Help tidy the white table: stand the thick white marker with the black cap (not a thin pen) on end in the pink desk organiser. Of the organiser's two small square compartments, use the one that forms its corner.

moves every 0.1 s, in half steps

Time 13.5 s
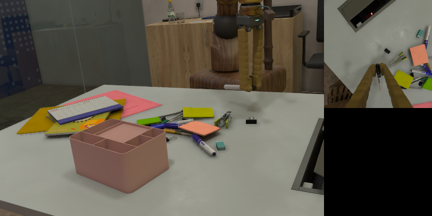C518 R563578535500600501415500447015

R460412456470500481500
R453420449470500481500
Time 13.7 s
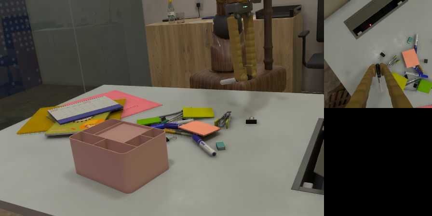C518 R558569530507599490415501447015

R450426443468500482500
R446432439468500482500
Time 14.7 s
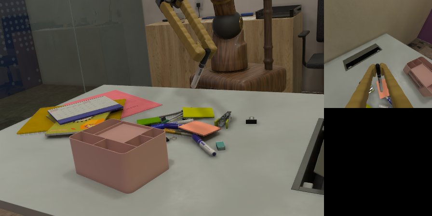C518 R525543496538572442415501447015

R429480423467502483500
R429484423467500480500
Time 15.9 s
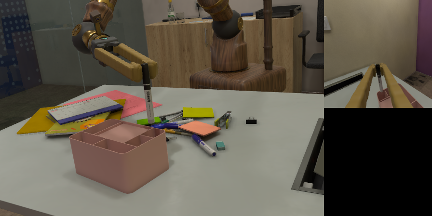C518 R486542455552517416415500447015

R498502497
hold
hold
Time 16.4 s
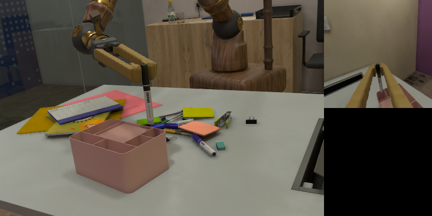C518 R486542455552517416415500447015

R506526503
R505540501
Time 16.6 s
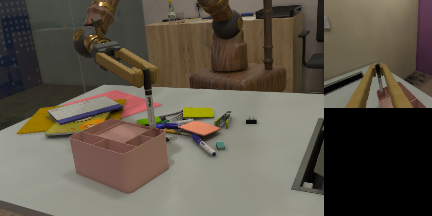C518 R486544455552517416415500447015

R503552501
R500562500
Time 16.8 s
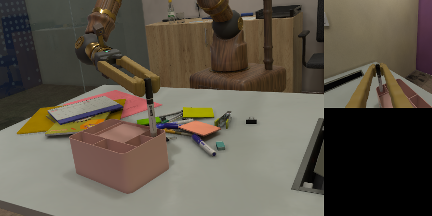C518 R487550455552517416415500447015

R500568500
R500568500
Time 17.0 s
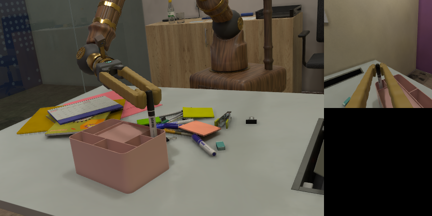C518 R487559455552517416415500447015

R500566500
R500554500
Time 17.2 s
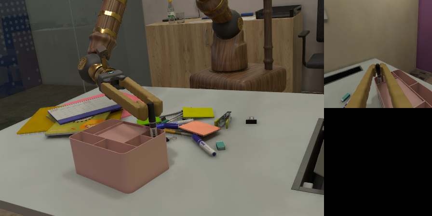C518 R487566455552517416415500447015

R500542500
R500528500
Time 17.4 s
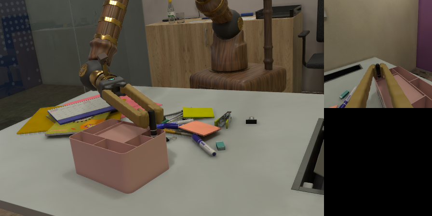C518 R487570455552517416415500447015

R501516502
R501506502
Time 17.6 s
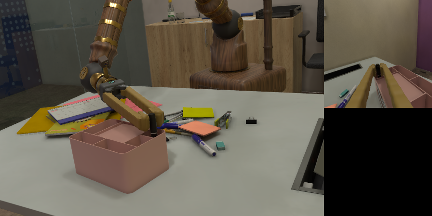C518 R487571455552517416415500447015

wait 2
R500502500500500500530
hold
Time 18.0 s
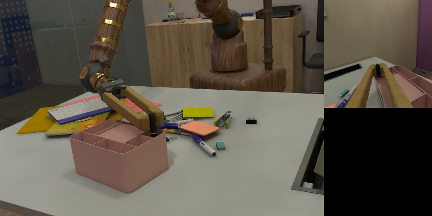C518 R487571455552517416415500447015

hold
hold
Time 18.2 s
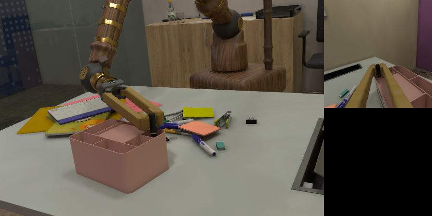C518 R487571455552517416415500447015

hold
hold
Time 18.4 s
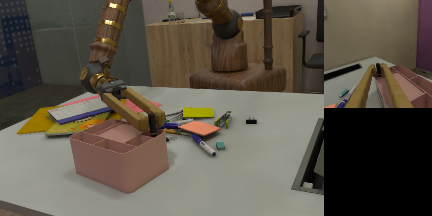C518 R487572455552517416415500447024

hold
hold
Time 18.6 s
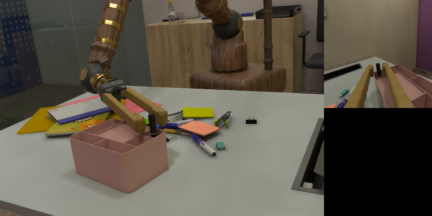C518 R487572455552517416415500447041

hold
hold
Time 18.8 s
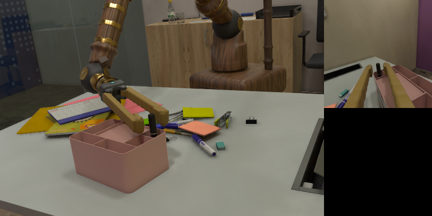C518 R487572455552517416415500447045

R495494508500500500540
R486484520500500500540
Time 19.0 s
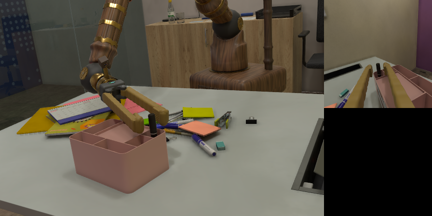C518 R486571456552517416415500447045

R476468535500500500540
R470448548500500500540
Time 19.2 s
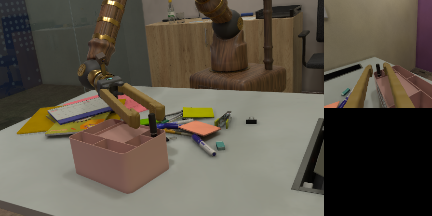C518 R484568459552517416415500447045

R467430554500498500540
R467422554501498502540
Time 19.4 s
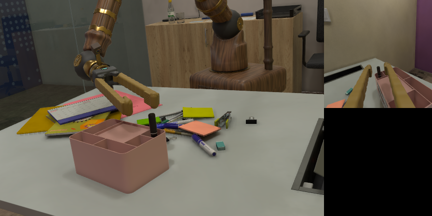C518 R480561465552517416415500447055

R474432543501500502540
R481450527502500499540
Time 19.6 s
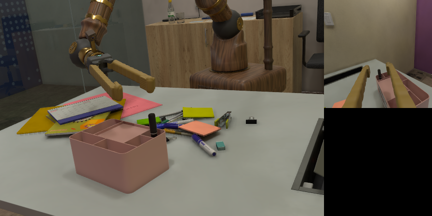C518 R477553470552517416415499448072

R492470514502498499540
R498486504500498500540
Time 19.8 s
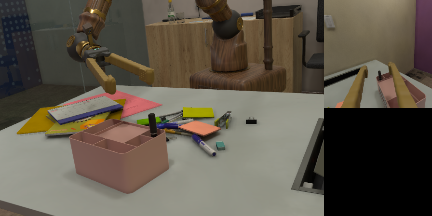C518 R476550472552518417415500447090

R500496500498500501540
R500500500499500498540
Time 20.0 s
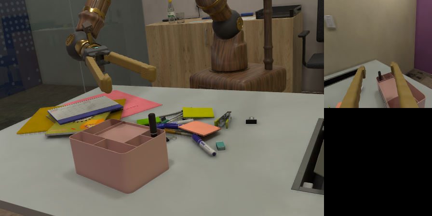C518 R476549472552518417415500447104

R500500500499500498532
R500500500500500500500
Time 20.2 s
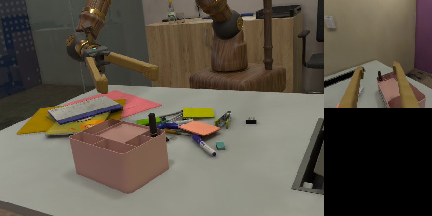C518 R476549472552517416415500447122

hold
hold
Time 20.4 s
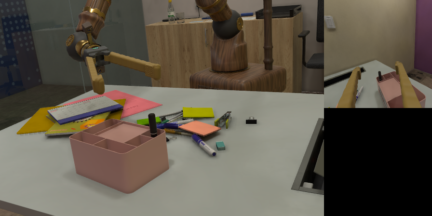C518 R476549472552517416415500447140

hold
hold
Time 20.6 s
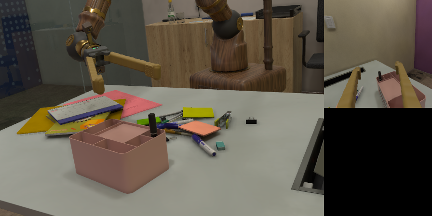C518 R476549472552517416415500447140

hold
hold
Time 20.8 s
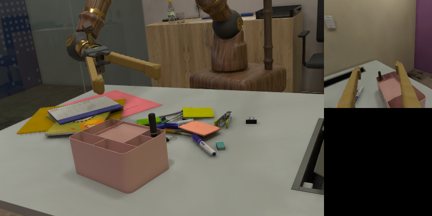C518 R476549472552517416415500447140

hold
hold
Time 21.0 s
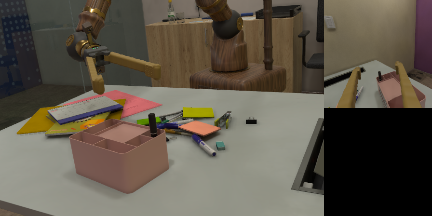C518 R476549472552517416415500447140

hold
hold
